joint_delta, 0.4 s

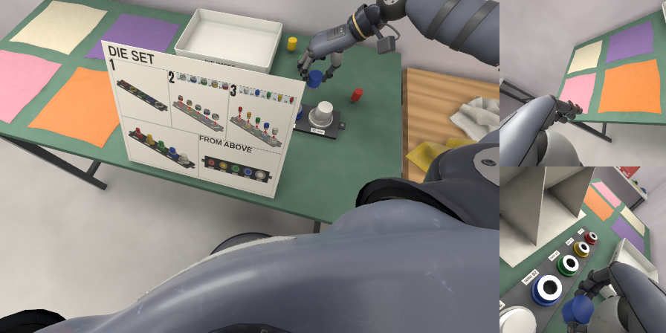R joints 61 76 -68 99 110 -59 -51, 487 -349 120, 0 0 -100, 45 89 0, 30, tips 15 24 124, 24 69 125, 6 69 125, -10 42 56, -22 41 51. L joints 32 79 3 113 79 -92 22, 455 435 332, 0 0 -100, -100 0 0, 96, tips 15 12 123, 21 -106 124, 4 -106 125, -13 -107 122, -28 -104 102. Torso joints 737. Base. Head -20 66. Camera 107 -21 574, 38 -14 -91, -34 -94 0

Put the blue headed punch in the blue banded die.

R483482489569440544579485t502522493i498488497m500489496r500500500l500500500 L497500503500500500500500 B500500500
